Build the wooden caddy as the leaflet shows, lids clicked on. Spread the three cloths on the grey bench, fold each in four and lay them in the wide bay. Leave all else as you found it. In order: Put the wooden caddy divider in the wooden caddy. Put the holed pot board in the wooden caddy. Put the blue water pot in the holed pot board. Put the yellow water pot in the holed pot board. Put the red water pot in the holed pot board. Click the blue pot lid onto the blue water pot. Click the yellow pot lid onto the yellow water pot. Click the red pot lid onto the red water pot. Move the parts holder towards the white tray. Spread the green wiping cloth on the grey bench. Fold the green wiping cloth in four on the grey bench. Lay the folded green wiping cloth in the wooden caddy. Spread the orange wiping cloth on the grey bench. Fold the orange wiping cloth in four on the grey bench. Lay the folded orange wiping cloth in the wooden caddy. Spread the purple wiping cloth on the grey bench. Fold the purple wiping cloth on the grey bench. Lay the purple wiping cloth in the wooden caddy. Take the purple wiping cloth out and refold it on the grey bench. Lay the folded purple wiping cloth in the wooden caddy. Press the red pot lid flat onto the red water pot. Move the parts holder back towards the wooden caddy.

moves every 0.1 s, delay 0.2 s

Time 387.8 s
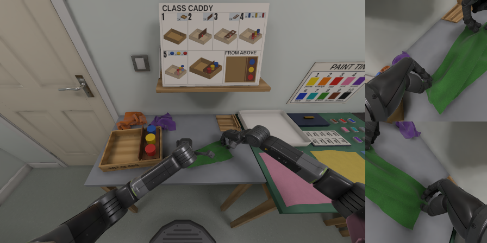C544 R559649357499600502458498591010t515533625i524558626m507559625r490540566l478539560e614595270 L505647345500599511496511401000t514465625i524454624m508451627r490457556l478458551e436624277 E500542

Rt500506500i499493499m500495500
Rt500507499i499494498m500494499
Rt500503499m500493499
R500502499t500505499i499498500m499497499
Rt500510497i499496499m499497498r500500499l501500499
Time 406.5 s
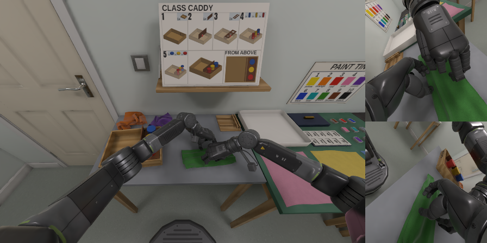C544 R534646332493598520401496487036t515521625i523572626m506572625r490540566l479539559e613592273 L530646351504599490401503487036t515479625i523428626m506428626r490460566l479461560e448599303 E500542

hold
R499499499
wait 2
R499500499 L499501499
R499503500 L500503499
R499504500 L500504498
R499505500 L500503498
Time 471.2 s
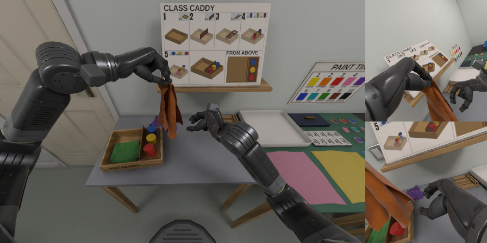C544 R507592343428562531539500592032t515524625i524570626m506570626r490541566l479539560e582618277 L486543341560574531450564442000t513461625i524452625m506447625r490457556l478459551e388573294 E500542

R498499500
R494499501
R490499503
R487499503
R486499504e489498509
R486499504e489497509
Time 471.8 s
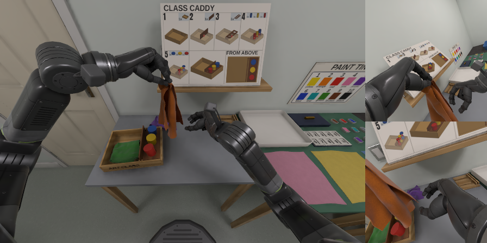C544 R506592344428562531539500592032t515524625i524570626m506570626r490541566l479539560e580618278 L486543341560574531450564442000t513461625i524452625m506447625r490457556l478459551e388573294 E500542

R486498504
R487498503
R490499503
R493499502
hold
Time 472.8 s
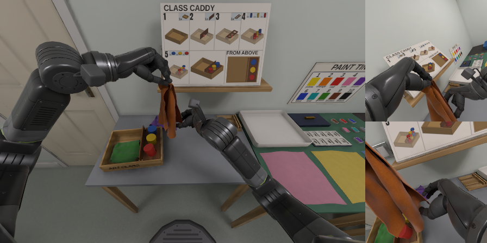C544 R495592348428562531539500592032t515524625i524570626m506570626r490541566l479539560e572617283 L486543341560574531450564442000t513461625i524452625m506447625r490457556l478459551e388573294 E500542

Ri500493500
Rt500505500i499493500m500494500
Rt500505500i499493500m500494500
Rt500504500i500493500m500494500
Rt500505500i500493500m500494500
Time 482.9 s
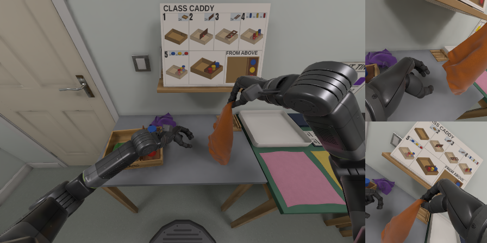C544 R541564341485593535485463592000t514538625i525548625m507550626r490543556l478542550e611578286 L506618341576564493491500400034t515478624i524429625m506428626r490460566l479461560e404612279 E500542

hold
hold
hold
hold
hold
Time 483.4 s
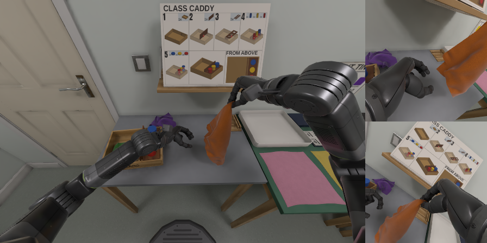C544 R541564341485593535485463592000t514538625i525548625m507550626r490543556l478542550e611578286 L506618341576564493491500400034t515478624i524429625m506428626r490460566l479461560e404612279 E500542

hold
hold
hold
hold
hold
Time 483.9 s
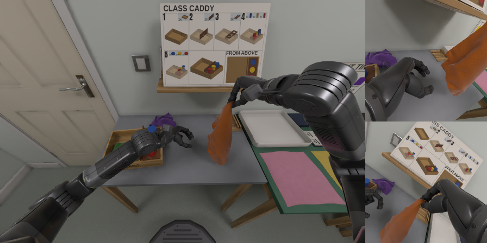C544 R541564341485593535485463592000t514538625i525548625m507550626r490543556l478542550e611578286 L506618341576564493491500400034t515478624i524429625m506428626r490460566l479461560e404611279 E500542

hold
hold
hold
hold
hold
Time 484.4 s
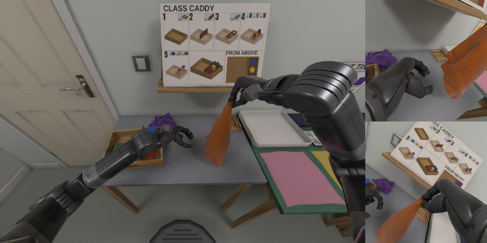C544 R541564341485593535485463592000t514538625i525548625m507550626r490543556l478542550e611578286 L506618341576564493491500400034t515478624i524429625m506428626r490460566l479461560e404611279 E500542

hold
hold
hold
hold
hold
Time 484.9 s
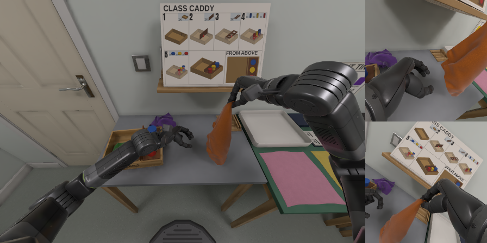C544 R541564341485593535485463592000t514538625i525548625m507550626r490543556l478542550e611578286 L506618341576564493491500400034t515478624i524429625m506428626r490460566l479461560e404612279 E500542

hold
hold
hold
hold
hold
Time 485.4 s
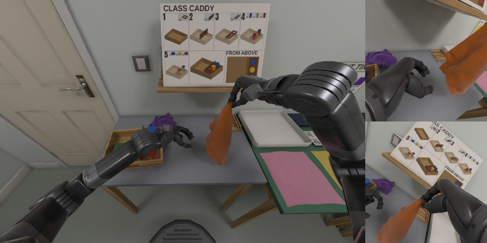C544 R541564341485593535485463592000t514538625i525548625m507550626r490543556l478542550e611578286 L506618341576564493491500400034t515478624i524429625m506428626r490460566l479461560e404612279 E500542

hold
hold
hold
hold
hold
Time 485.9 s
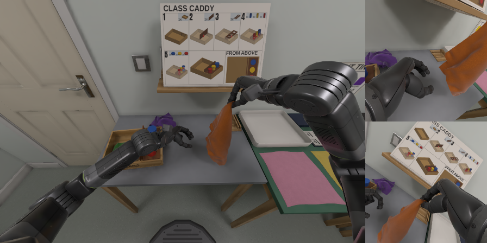C544 R541564341485593535485463592000t514538625i525548625m507550626r490543556l478542550e611578286 L506618341576564493491500400034t515478624i524429625m506428626r490460566l479461560e404611279 E500542

hold
hold
hold
hold
hold
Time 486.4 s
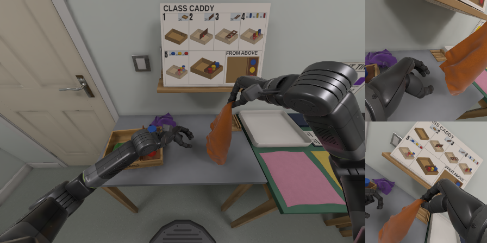C544 R541564341485593535485463592000t514538625i525548625m507550626r490543556l478542550e611578286 L506618341576564493491500400034t515478624i524429625m506428626r490460566l479461560e404612279 E500542

hold
hold
hold
hold
hold
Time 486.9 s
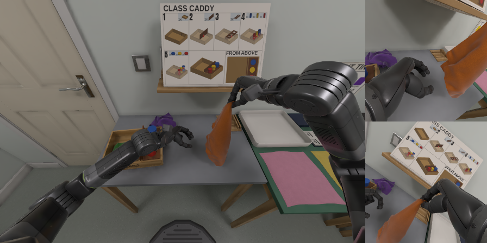C544 R541564341485593535485463592000t514538625i525548625m507550626r490543556l478542550e611578286 L506618341576564493491500400034t515478624i524429625m506428626r490460566l479461560e404611279 E500542

hold
hold
hold
hold
hold
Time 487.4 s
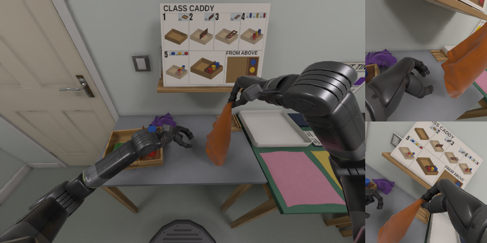C544 R541564341485593535485463592000t514538625i525548625m507550626r490543556l478542550e611578286 L506618341576564493491500400034t515478624i524429625m506428626r490460566l479461560e404612279 E500542

hold
hold
hold
hold
hold
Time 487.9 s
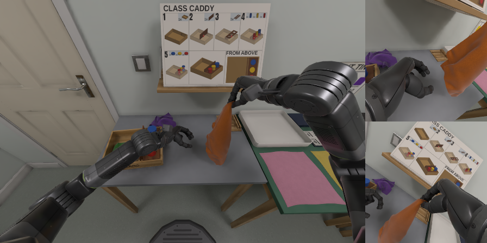C544 R541564341485593535485463592000t514538625i525548625m507550626r490543556l478542550e611578286 L506618341576564493491500400034t515478624i524429625m506428626r490460566l479461560e404612279 E500542

hold
hold
hold
hold
hold
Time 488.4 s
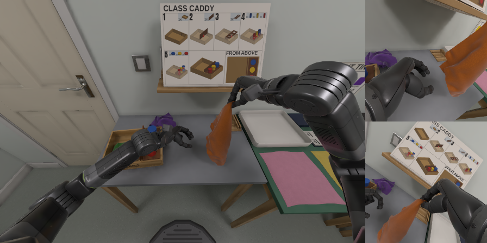C544 R541564341485593535485463592000t514538625i525548625m507550626r490543556l478542550e611578286 L506618341576564493491500400034t515478624i524429625m506428626r490460566l479461560e404612279 E500542

R500499499501497500500
R500499499501493500500
R500499498501489500500
R500499498501487500500
R501499498502487500500
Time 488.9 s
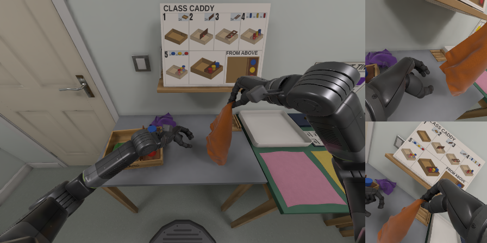C544 R541564341483592535479462590000t514538625i525548625m507550626r490543556l478542550e612579285 L506618341576564493491500400034t515478624i524429625m506428626r490460566l479461560e404611279 E500542

R501499499502486500500
R500499499501486499500
R500499499501486499500 L499499499
R500499498501486500500
R501499498501486500500
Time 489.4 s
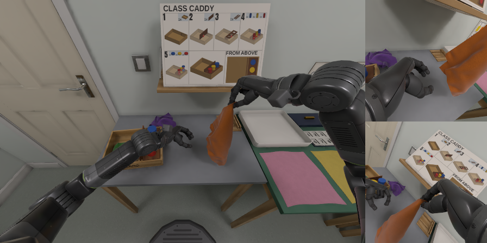C544 R541564341476592532460461583000t514538625i525548625m507550626r490543556l478542550e616580279 L506618341576564493491500400034t515478624i524429625m506428626r490460566l479461560e403612279 E500542

R500499499502486500500
R500499499502486500500
R500499499501486500500
R500499499501486500500
R500499499501486500500
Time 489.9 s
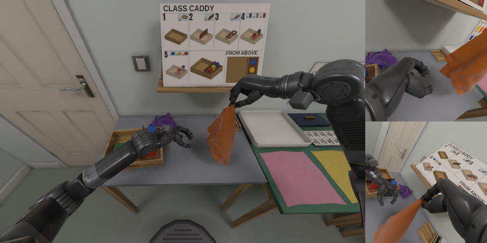C544 R541564340469591528440459569000t514538625i524547625m507550626r490543556l478542550e617582276 L506618341576564493491500400034t515478624i524429625m506428626r490460566l479461560e403611279 E500542

R500499498501486500500
R500499498501486499500
R499499498502486499500
R499499499502486500500
R500498499501486500500
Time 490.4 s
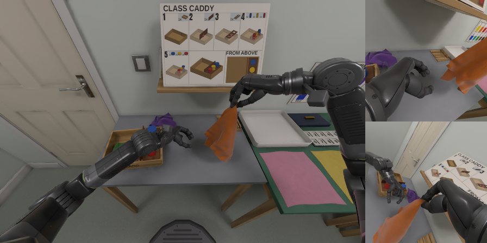C544 R542564340464591521425458551000t514538625i524547625m507550626r490543556l478542550e616583277 L506618341576564493491500400034t515478624i524429625m506428626r490460566l479461560e403611279 E500542

R500498499501486499500
R500499499501487499500
R499499499501489500500
R499499499501493500500
R499499499500496500500
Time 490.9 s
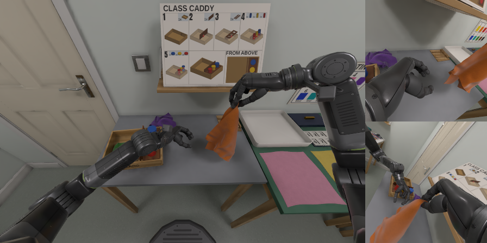C544 R542564339460591513414458528000t514538625i524547625m507550626r490543556l478542550e612584282 L506618341576564493491500400034t515478624i524429625m506428626r490460566l479461560e403611279 E500542

hold
hold
hold
hold
hold
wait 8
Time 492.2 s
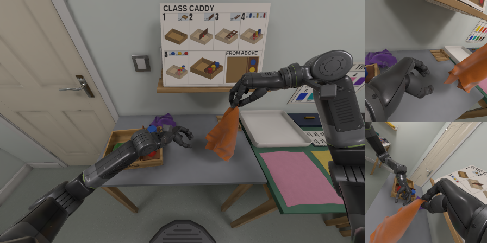C544 R542564339459590511413457523000t514538625i524547625m507550626r490543556l478542550e611584283 L506618341576564493491500400034t515478624i524429625m506428626r490460566l479461560e403611279 E500542

hold
R498499498
hold
hold
hold
hold
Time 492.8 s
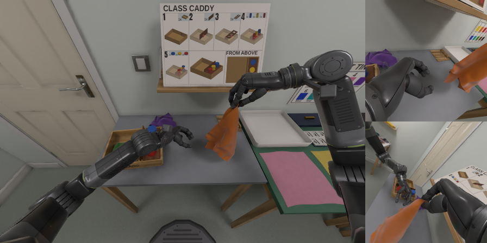C544 R542564339459590511413457523000t514538625i524547625m507550626r490543556l478542550e611584283 L506618341576564493491500400034t515478624i524429625m506428626r490460566l479461560e403611279 E500542

hold
hold
hold
hold
L501494499
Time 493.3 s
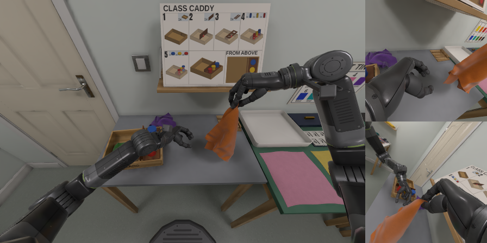C544 R542564339459590511413457523000t514538625i524547625m507550626r490543556l478542550e611584283 L506618341576564493491500400034t515478624i524429625m506428626r490460566l479461560e403611279 E500542

L504488498500500499500
L507483498
L509481497500500499500
L511482497500500499500
L512484497500500498500
L513487497
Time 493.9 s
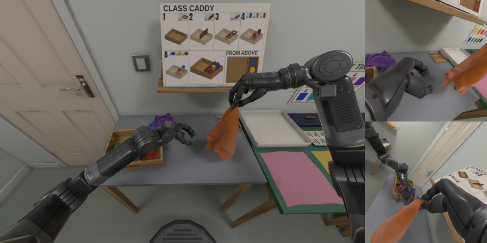C544 R542564339459590511413457523000t514538625i524547625m507550626r490543556l478542550e611584283 L509612340577563493491500400034t515478624i524429625m506428626r490460566l479461560e406611282 E500542

L514491497499500499500
L515495497
L515497498500500499500
L516498498
L517499498
